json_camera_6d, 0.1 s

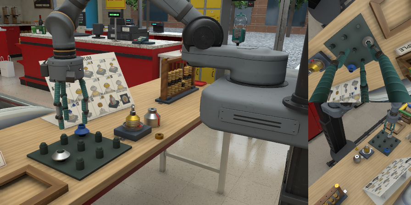R -263 56 875, -1 95 31, -41 28 -87, 69. Base. Camera 1263, 2 -95 -31
{"arm": {"position": [-0.263, 0.056, 0.875], "rotation": [0.912, 0.135, -0.388, -0.410, 0.278, -0.868], "gripper": 0.069}, "base": [0.000, 0.000, 0.000]}

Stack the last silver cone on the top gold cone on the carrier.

{"arm": {"position": [-0.286, 0.091, 0.860], "rotation": [0.910, 0.144, -0.389, -0.414, 0.271, -0.869], "gripper": 0.069}, "base": [0.000, 0.000, 0.000]}
